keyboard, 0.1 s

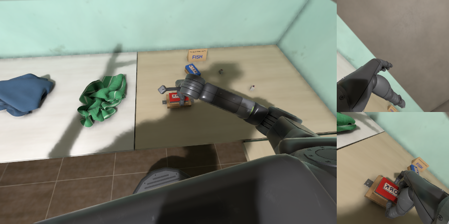R 58 549 417, 0 100 0, -10 0 99, 35, tips 15 12 112, 16 81 112, 6 44 65, -10 41 58, -22 41 52. L -357 104 246, 79 -8 61, 62 11 -78, 96, tips 15 12 123, 21 -106 124, 4 -106 125, -13 -107 122, -28 -104 102. Base. Head -14 57. Camera 1385, 1 86 52, 100 -1 0

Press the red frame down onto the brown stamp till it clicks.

R> z2 middle 0 0 2 ring 0 -1 2 little 0 0 2
